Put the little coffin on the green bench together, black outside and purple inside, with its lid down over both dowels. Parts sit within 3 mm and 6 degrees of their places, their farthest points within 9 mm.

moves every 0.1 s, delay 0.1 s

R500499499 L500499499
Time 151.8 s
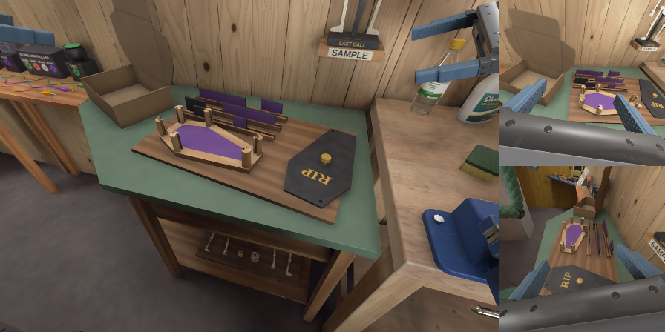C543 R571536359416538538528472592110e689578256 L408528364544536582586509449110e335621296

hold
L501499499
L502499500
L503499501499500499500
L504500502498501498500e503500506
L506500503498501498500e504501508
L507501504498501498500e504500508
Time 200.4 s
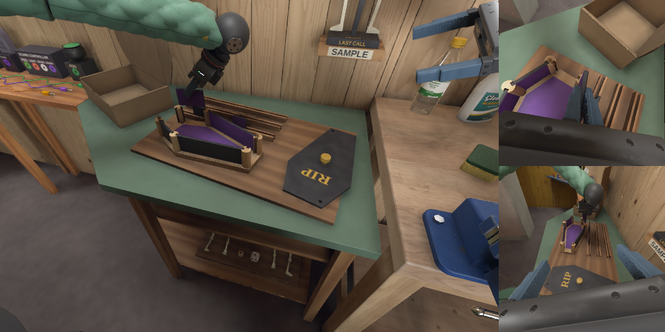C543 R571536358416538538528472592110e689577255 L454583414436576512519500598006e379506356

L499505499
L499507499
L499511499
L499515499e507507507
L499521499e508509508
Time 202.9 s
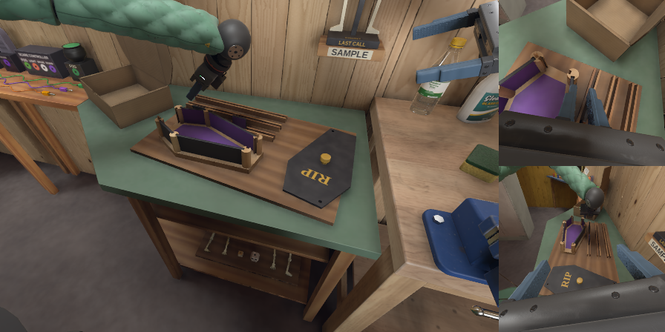C543 R571536358416538538528472592110e689578255 L457586419438576520531500595017e380507357

L505504515500511499500
L503508509500507500500
L500510503500503500500
L499507499
hold
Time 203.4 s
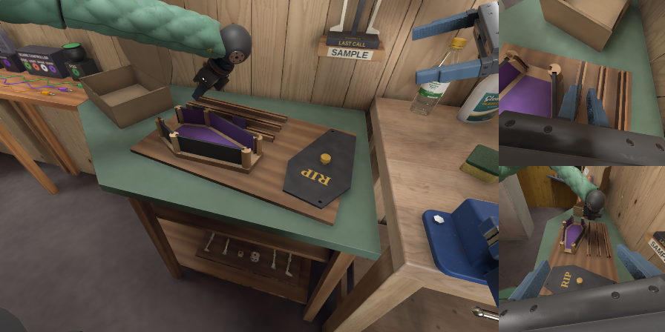C543 R571536358416538538528472592110e689577255 L459590424442576528543500590017e381508358

L499500499
hold
L499499499
hold
L499504499
L499514499
L499521499
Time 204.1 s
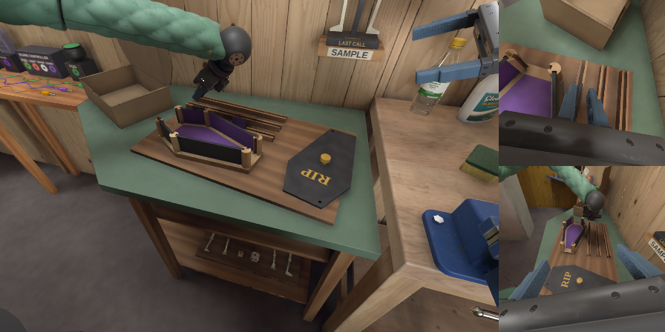C543 R571536358416538538528472592110e689577255 L459591424442576528543500590017e381509358

L499522500e508511508
L499520499e507510507
L499515499e506509506
L499510499
hold
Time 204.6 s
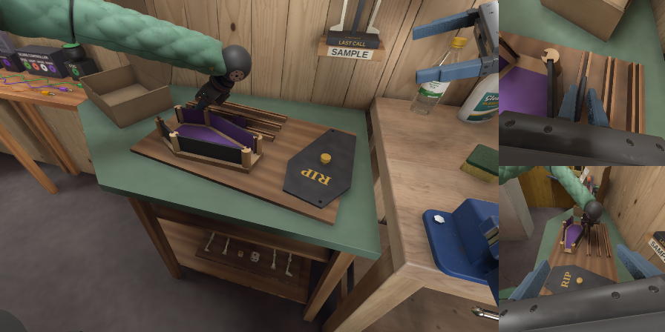C543 R571536358416538538528472592110e689577255 L459601424442576528543500590017e383513360

hold
L499499499500501499483
hold
L499499499500500500500
hold
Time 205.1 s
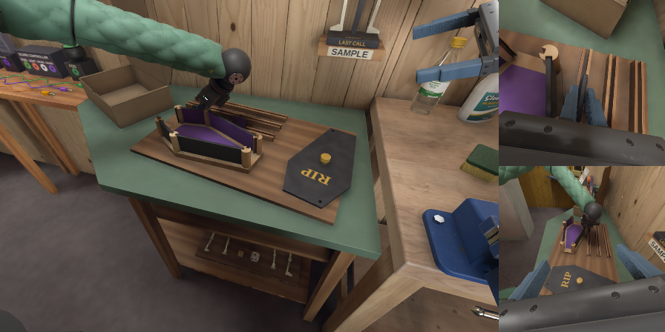C543 R571536358416538538528472592110e689577255 L459603424442577528544500590007e382514361

hold
hold
L499487499
L499473499
L498461499500502500500
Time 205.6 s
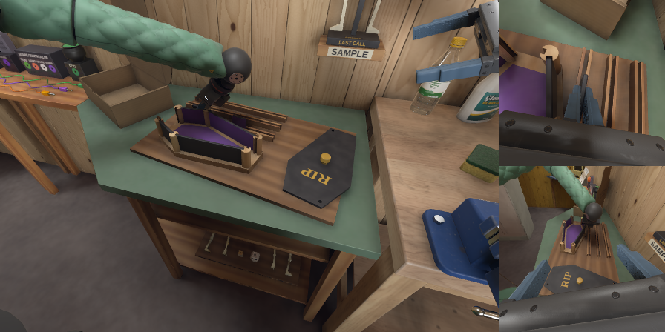C543 R571536358416538538528472592110e689577255 L459602424442576528543500590006e382513360

L497455498500504500500e496482491
L494456497500509500500e489482487
L492464496500515500500e483487485
L491476495500518500500
L491486495500519500500
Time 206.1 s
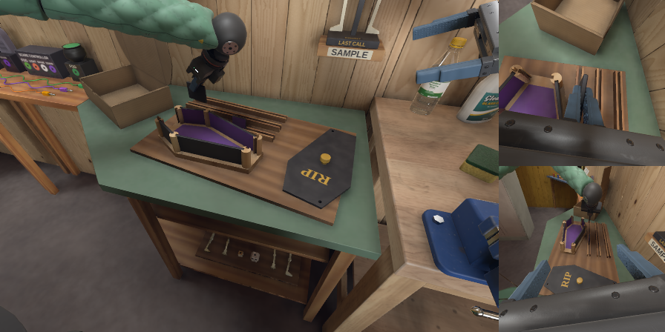C543 R571536358416538538528472592110e689577255 L457581423446577535555500584006e375504353

L491495495500518500500
L492498495500518500500
L492499494500519500500e476507485
L492499494500519499500e476508484
L492498494500519499500e476510484
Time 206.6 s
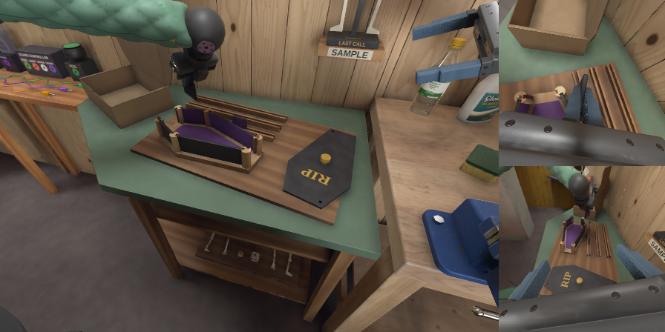C543 R571536358416538538528472592110e689577255 L453578421461576551580500560006e362506344

L492499494501519500500e476512484
L492499494501518500500e475513483
L492499493500518500500e476514482
L492499493500519500500e476515481
L493499493500519499500e477516481
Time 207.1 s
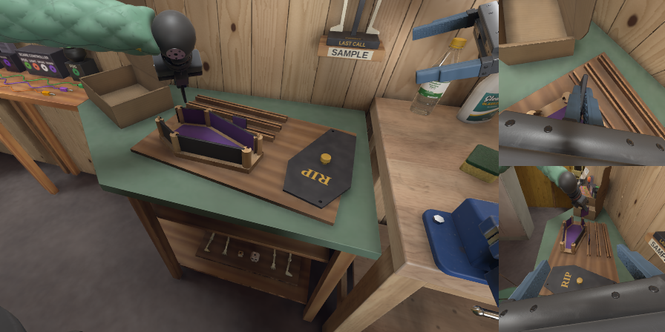C543 R571536358416538538528472592110e689578255 L450578419479576561594500533006e347511333

L493499493500518499500e478516481
L493499493500518500500e479516481
L493499493500519500500e480517480
L493498492500519500500
L493499491500519500500e481523481
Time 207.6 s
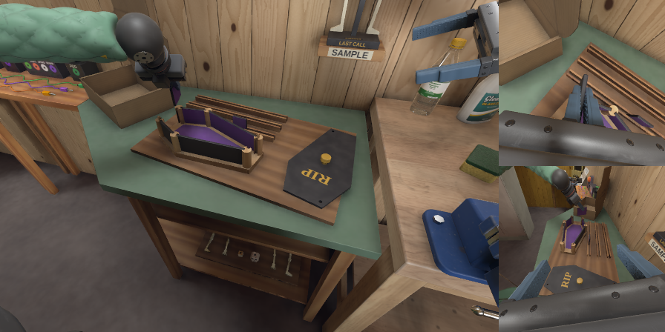C543 R571536358416538538528472592110e689578255 L446578415503576565600500495006e334520320

L493499491500519500500e482526482
L493499492500518499500e484525483
L493499492500518499500e487518483
L494500492500516500500
L496501493500513500500
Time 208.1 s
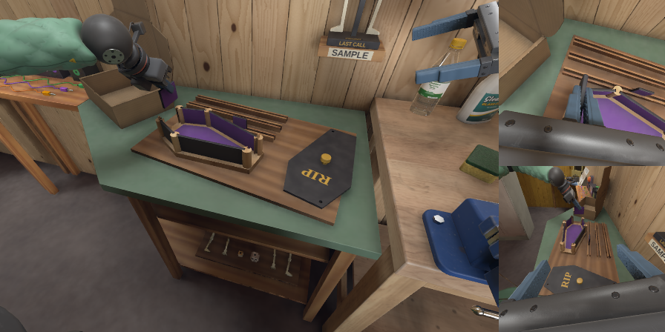C543 R571536358416538538528472592110e690578256 L443578411525576560593500463006e324532309

L498507495500509500500
L499511497500505500500
L499507498
L500502499
hold
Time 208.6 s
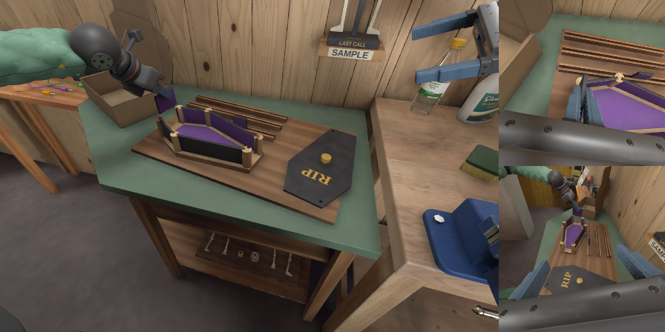C543 R571536358416539537528472592110e690578256 L441582409533576556586499449006e321537304

hold
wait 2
L501498499
hold
L501498498
hold
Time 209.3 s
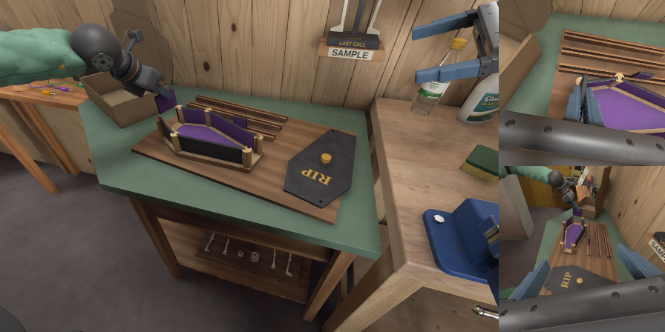C543 R571536358416539538528472592110e690578256 L442582410533576556586500450006e321536305

hold
hold
L500502499
L501505499
L501506499
L500505499
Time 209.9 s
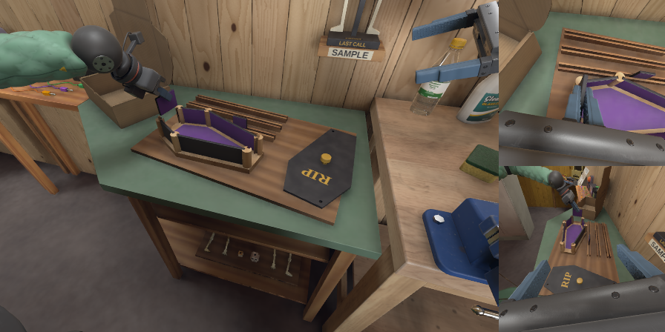C543 R571536358416539538528472592110e689578256 L442583409533576556586500450006e321537305

L500504499
L500506499
L501510499
L501517499
L500521499500500500500e504500507
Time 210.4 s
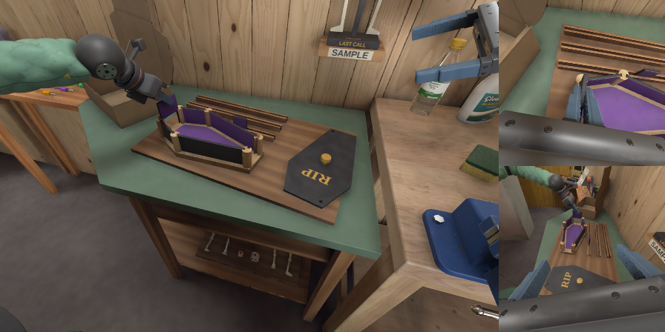C543 R571536358416538538528472592110e689578256 L442586409533576556586500449006e321538305

L500523499
L500518498
L500512498
L500505499
hold
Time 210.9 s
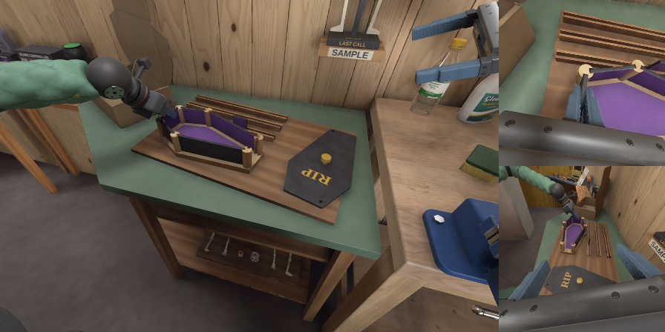C543 R571536358416539538528472592110e689578256 L442598409533576556586500449006e321540306

hold
hold
L500499499500500500517
hold
hold
hold
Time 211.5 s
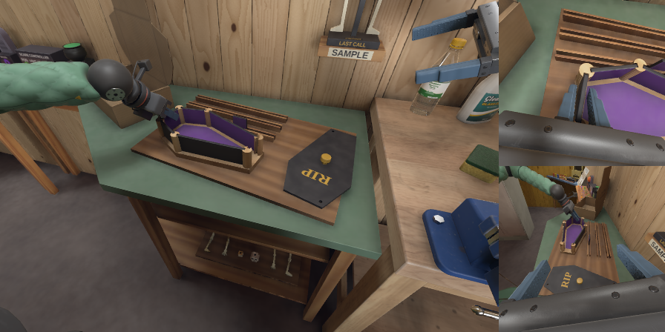C543 R571536358416539538528472592110e689578256 L442599409533576556586500449023e321540306

hold
hold
L500485499
L501472499500499500509
L506467499500495500500e508484510
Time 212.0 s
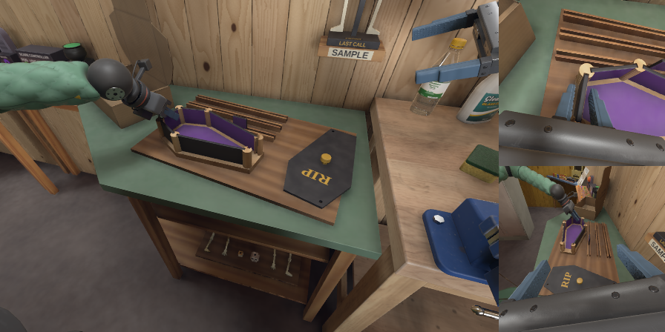C543 R571536358416539537528472592110e690578256 L442597409533576555586500449023e321540306

L512472500499489501500
L517482501499484501500
L520493501498482501500
L520498501498481501500
L520498500498480501500
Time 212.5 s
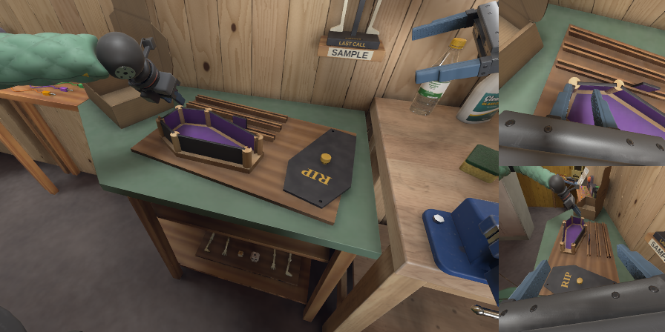C543 R571536359416539537528472592110e689578256 L448586410520578559595500469032e328530315

L520499499498480500500e534477538
L520499499498480500500e535477537
L519499500498481500500e538480536
L520499499498480500500e540481536
L520499499498480500500e540483534
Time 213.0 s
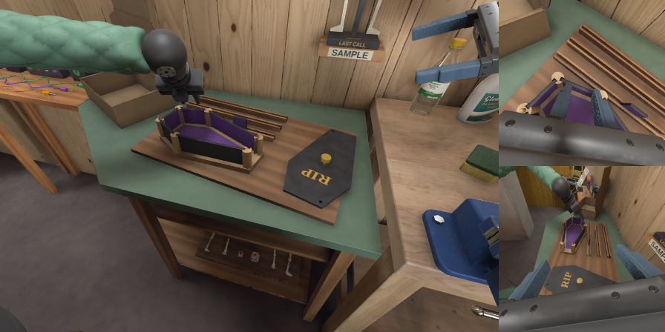C543 R571536358416538538528472592110e689578255 L459586410498580560600500504032e344519333

L520499499498480500500e542485533
L519499499498481500500e541488530
L519498499498481499500e541489528
L520499498498480499500
L520499498498480499500
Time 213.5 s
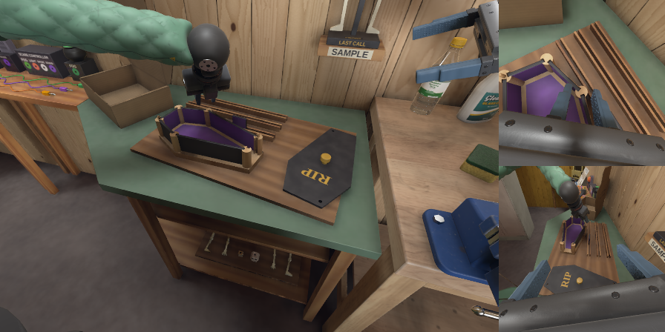C543 R571536358416538538528472592110e689577255 L469586410478583552592500540032e363511347

L520499498499481499500
L519499499499481499500
L519499498498480499500e538497520
L520499498498481498500e537498518
L520499498499481498500
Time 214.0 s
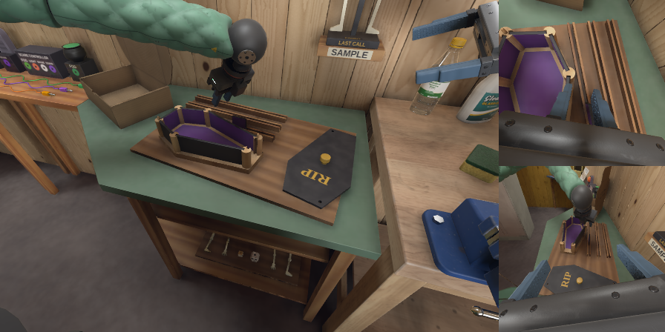C543 R571536358416538538528472592110e689577255 L480586410462585538571500570032e382508358

L519500498499481498500
L518501498499483498500
L515504498499486499500
L508510498500491499500
L503513499
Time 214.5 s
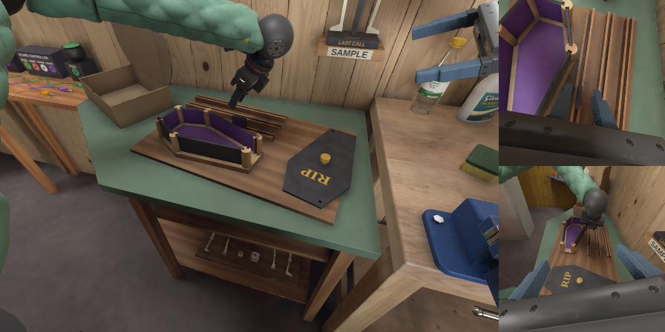C543 R571536358416538538528472592110e689577255 L490588409455586523546500589032e396508365

L499509499
L499503499500500500500
hold
hold
hold
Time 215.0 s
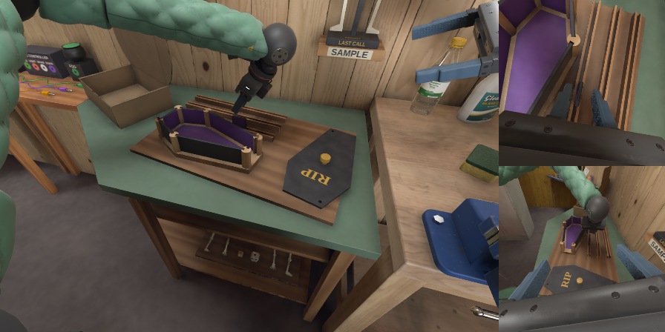C543 R571536358416538538528472592110e689577255 L491592409455586521542500591032e398510366

hold
L497499499
hold
hold
L499498500
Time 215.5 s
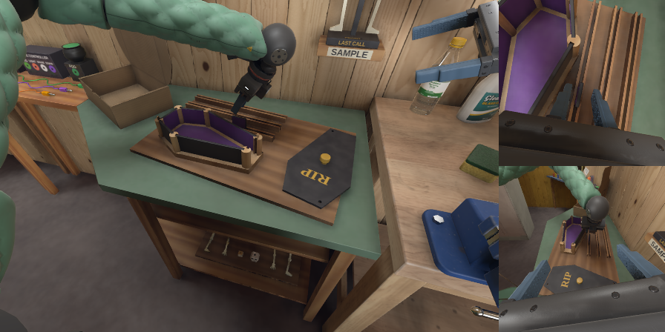C543 R571536358416538538528472592110e689577255 L491592409455586521543500590032e397510366

hold
hold
L498508499
L498516499
L498520500e506511506
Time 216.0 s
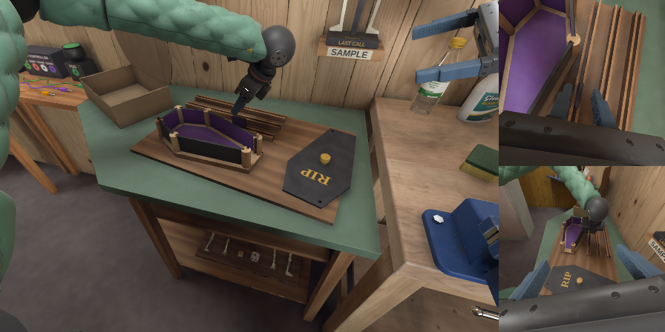C543 R571536358416538538528472592110e689577255 L491594409455586521543500590032e397511366

L499518500e506508505
L499515499
L499511498
L499505499
hold
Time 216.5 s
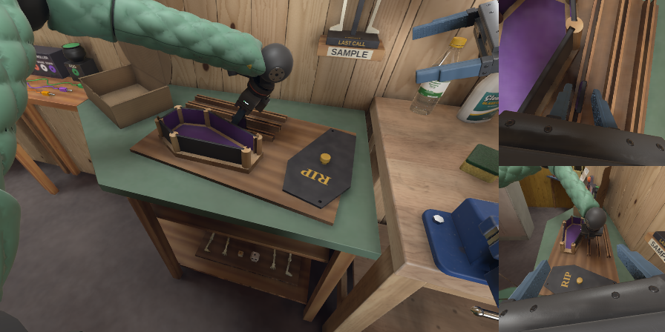C543 R571536358416538538528472592110e689577255 L491602409454586521543500591032e399515368

hold
L500499499500501499468
hold
hold
hold
hold
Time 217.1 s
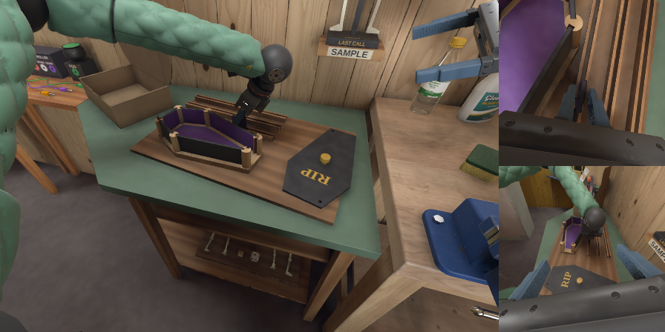C543 R571536358416538538528472592110e689577255 L491603409455587522543500590009e398515368

hold
hold
hold
L499486499
L499473499
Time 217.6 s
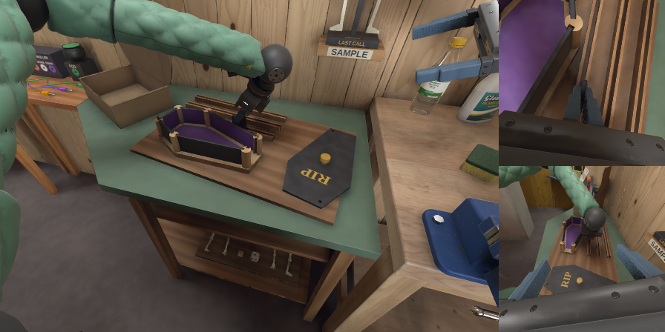C543 R571536358416538538528472592110e689577255 L491602409455587522543500590006e398515368

L499460498500501500500
L499455496501504500500
L501456493500510500500e496480491
L502464489500515500500
L502476486500518500500
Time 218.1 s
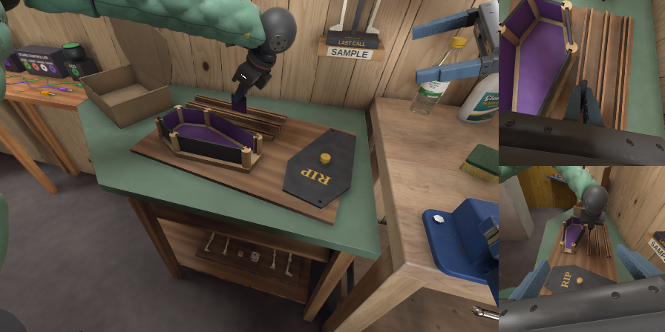C543 R571536358416538538528472592110e689577255 L491584408457587525550499587006e395506363

L503487485500519500500
L503494486500519500500
L503498486500518500500
L503499486500518500500
L503499485500519500500e492501497
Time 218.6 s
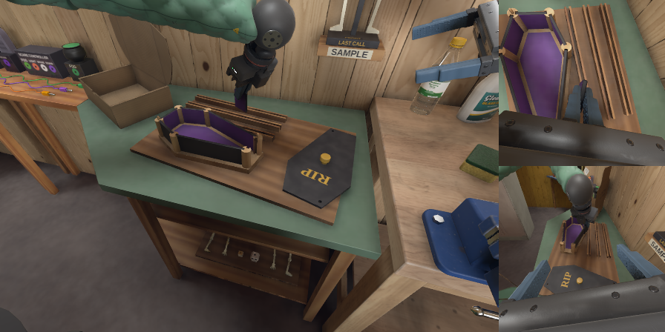C543 R571536358416538537528472592110e689577255 L494578400469587539578500563006e389503360

L504498485500519500500
L504498485500519500500
L504500485499518500500
L503500485499518499500
L504499485500519499500
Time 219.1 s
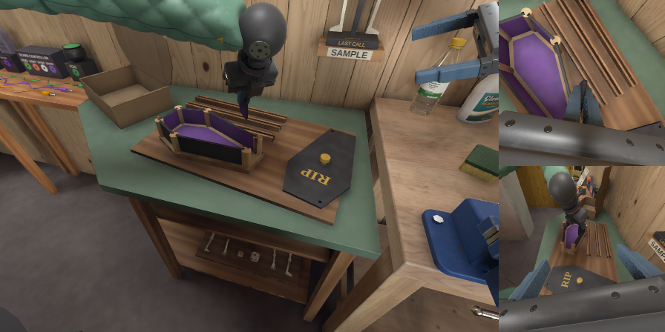C543 R571536358416538538528472592110e689578255 L496578393483587547594500533006e383504357

L503498484500519500500e489503495
L504498484500519500500
L504499484500519500500
L504500484500518500500
L504499484500518500500
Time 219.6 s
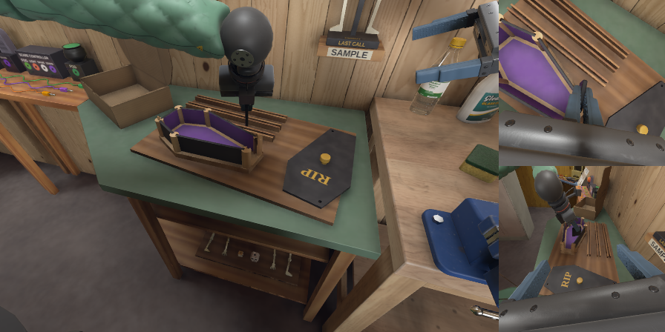C543 R571536358416538538528472592110e689577255 L499578385501587550600500499006e375506354

L504499484500518499500e490508496
L504499483499519499500e488507495
L504498483500519500500e489508496
L503499483500518500500e489508496
L503501486500516500500e491508497
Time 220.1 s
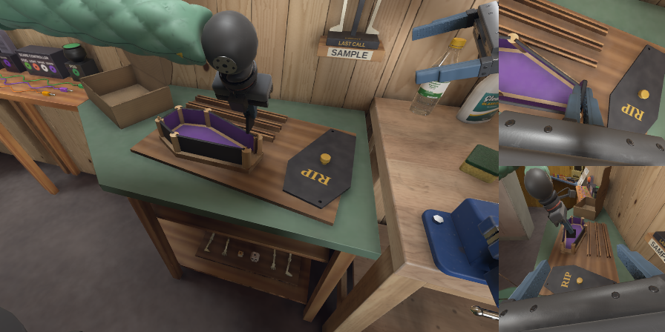C543 R571536358416538538528472592110e689577255 L502577376517587547594500465006e368508350

L502502488500514500500e493508498
L501507492500509500500e496509501
L500510495500504499500
L500508498
hold
